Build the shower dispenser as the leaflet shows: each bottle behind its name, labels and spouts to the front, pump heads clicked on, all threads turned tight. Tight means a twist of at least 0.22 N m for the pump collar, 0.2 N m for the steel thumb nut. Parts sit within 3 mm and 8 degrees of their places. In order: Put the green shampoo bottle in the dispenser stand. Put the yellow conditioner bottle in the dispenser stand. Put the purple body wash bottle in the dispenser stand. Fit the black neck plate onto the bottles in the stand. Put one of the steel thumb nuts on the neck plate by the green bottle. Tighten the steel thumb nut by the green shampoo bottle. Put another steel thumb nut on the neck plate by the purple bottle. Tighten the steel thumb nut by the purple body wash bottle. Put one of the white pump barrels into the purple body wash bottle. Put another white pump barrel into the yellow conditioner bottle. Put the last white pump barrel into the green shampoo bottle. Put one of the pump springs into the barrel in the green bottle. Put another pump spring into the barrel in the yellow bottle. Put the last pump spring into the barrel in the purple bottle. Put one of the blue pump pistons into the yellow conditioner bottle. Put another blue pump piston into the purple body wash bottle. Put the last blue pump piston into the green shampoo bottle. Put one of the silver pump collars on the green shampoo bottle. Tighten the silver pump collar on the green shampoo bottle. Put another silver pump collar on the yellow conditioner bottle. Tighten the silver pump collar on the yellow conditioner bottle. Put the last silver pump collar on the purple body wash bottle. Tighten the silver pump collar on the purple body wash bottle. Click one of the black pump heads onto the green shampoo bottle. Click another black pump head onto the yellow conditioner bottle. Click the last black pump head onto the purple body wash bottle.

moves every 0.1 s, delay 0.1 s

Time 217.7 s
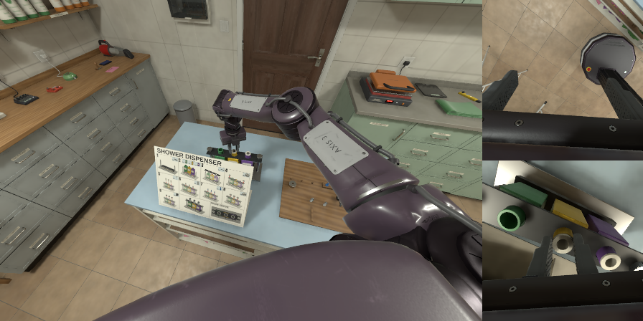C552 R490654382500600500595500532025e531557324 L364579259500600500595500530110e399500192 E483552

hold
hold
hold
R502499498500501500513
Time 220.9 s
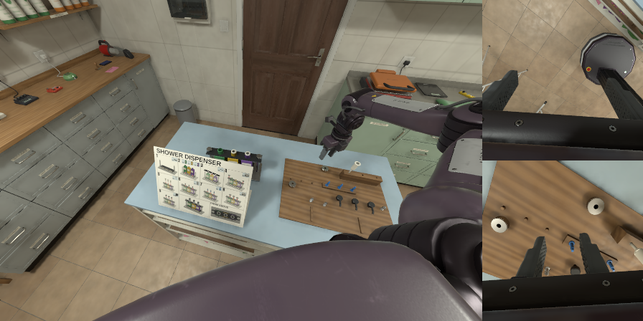C552 R602650370500600500594501534041e607551302 L364579259500600500595500530110e398500191 E483552

R557501492500500499500
R553500493
R547499495
R536499496500499500500e491512510
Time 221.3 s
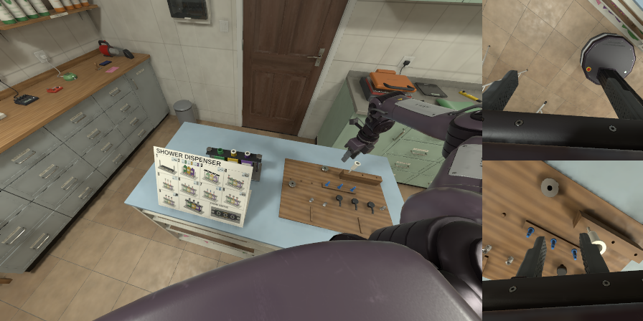C552 R630651367500600500594500535041e607554302 L364579259500600500595500530110e398500192 E483552

R524499496e492512508 Le499500502
R511499497
hold
hold
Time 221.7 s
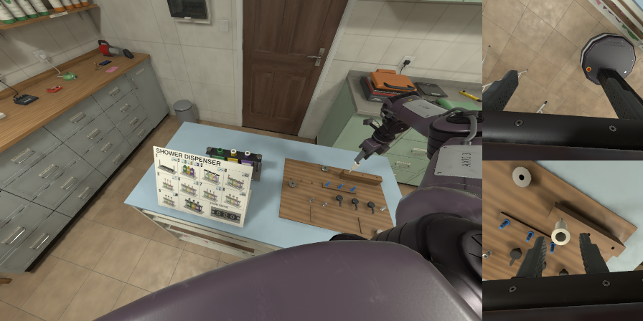C552 R639651366499600500593501536041e605556303 L364578259500600500595500530110e398500191 E483552

R499498498
hold
hold
R498499499
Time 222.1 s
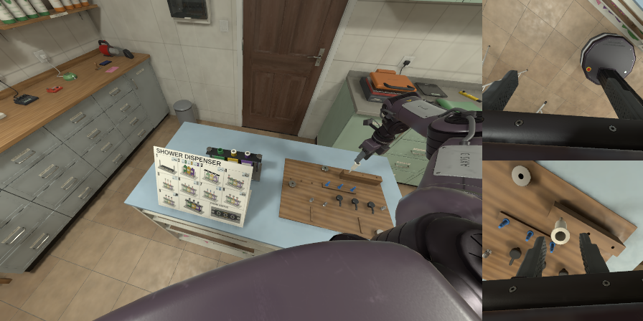C552 R639651366500600500593500536041e606556304 L364579259500600500595500530110e398500192 E483552

R497499499
hold
hold
hold
R499505496
